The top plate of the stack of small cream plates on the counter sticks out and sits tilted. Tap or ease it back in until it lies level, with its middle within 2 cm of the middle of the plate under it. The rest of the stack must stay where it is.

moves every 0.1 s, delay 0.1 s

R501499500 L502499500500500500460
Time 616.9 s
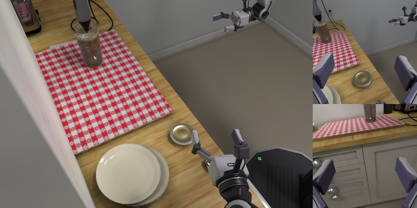C551 R569682515407507464464508593096e641603541 L535643344487507599598514512096e604599262

L498501499498498499460
L492504498495495497460
L486508497492491494460
L480512496490488492460
L477515495489486491460
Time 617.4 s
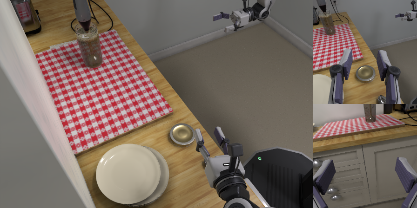C551 R569682515407507464464508593096e641603541 L531646343479515597598509520036e604598262

L476517495489485491474
L475520495489484491500
L475521495489484492500
L475522495489484492500
L475524495489483492500
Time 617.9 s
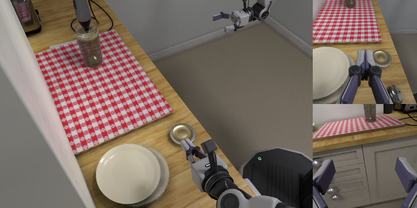C551 R569682515407507464464508593096e641603541 L516657340458539582589499545000e598590270

L476525494490483493500
L476527494490483493500
L476528494491483494500
L477528494491483494500
L482524495492485495500
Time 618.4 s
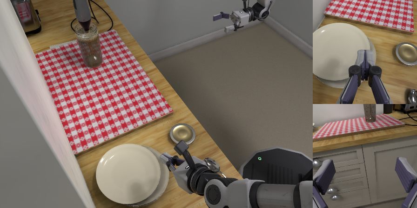C551 R569682515407507464464508593096e641603541 L503671338444556561573498569000e585584284

L486519496494488497500
R502499500 L492511497496493499500
hold
L501500499499499500500
L501499499500499500500
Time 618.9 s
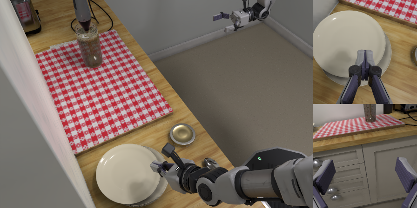C551 R569682515407507464464508593096e642603541 L499677337440561551565500576000e580584291

L501499500
L501499500
L500501501
L495507503499500499500
L490516505498500498500
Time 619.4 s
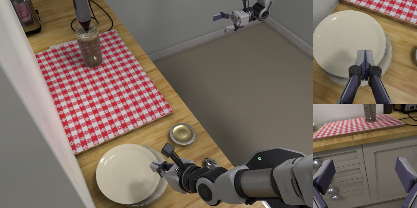C551 R569682515407507464464508593096e642603541 L499678337439561551564500577000e580584291

L487527507497500497500
L488533507497500496500
L492530505
L498523502499499499500
L503517499499499500500
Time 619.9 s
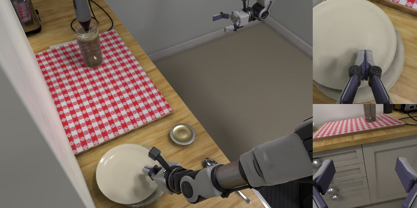C551 R569682515407507464464508593096e642603541 L493691340443567548564500576000e570590304

L505513499
L507507499
L509502500
L511500500
L511500499
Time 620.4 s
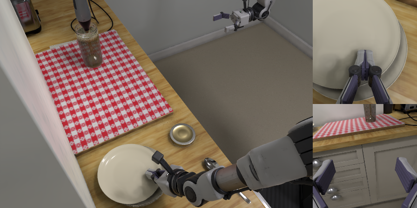C551 R569682515407507464464508593096e642603541 L496696340443567547564500577000e569593304

L512500499
L511500499
L510500500
L508500500
hold
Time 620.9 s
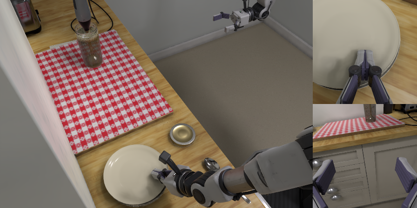C551 R569682515407507464464508593096e642603541 L500695340442567547564500577000e570591302

hold
hold
L501495499
L501488499
L502479500501500501500
L505473500502500502540
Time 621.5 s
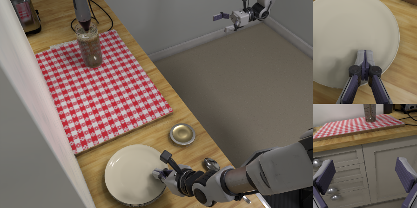C551 R569682515407507464464508593096e642603541 L500694339443567547564500577000e571590300

L511468500503500504540
L517464500504500505540
L524466500504500505540
L529470500504500504540
L528477500504501504540
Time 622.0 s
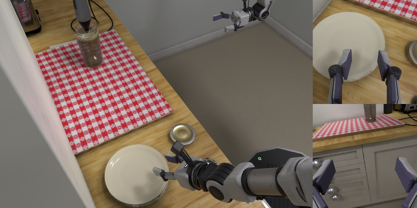C551 R569682515407507464464508593096e642603541 L506678339438561550563501577053e583583288

L523484501503501503525
L514492501
L507496501
hold
hold
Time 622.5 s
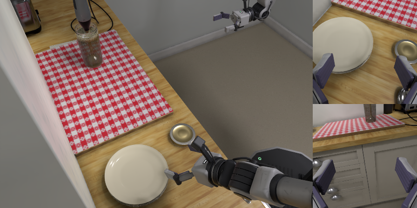C551 R569682515407507464464508593096e642603541 L514671340436556553564500577096e593585276

hold
hold
hold
hold
hold
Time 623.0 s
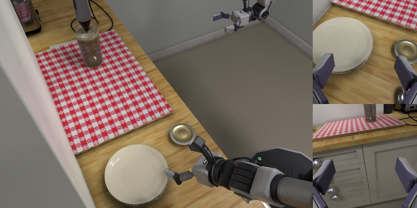C551 R569682515407507464464508593096e642603541 L514671340436556553564500577096e593586275

hold
hold
hold
hold
hold
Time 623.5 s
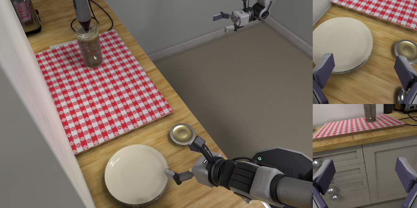C551 R569682515407507464464508593096e642603541 L514671340436556553564500577096e593586275

hold
hold
hold
hold
hold
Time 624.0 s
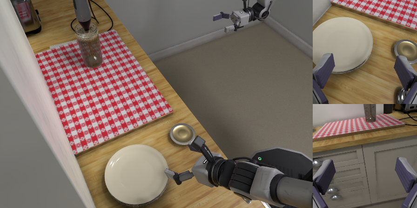C551 R569682515407507464464508593096e642603541 L514671340436556553564500577096e593586275

done
